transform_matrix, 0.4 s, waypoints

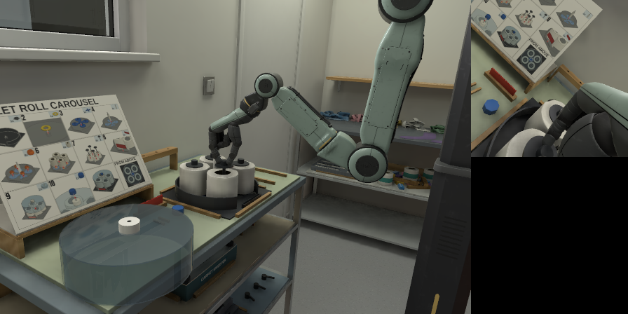R 501 124 1033, 0 0 -100, 97 23 0, 7, tips 20 36 148, 21 71 150, 8 54 76, -13 52 68. Base. Camera -119 988 1342, 53 -80 -27, -82 -56 5
matrix: -0.234 0.972 -0.004 0.501 0.972 0.234 0.001 0.124 0.002 -0.004 -1.000 1.033; gripper: 0.007; thumb: 0.020 0.036 0.148; index: 0.021 0.071 0.150; middle: 0.008 0.054 0.076; ring: -0.013 0.052 0.068
base: 0.000 0.000 0.000

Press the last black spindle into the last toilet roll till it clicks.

matrix: -0.234 0.972 0.000 0.501 0.972 0.234 0.001 0.124 0.001 0.000 -1.000 1.008; gripper: 0.000; thumb: 0.021 0.041 0.147; index: 0.022 0.065 0.148; ring: -0.013 0.051 0.068
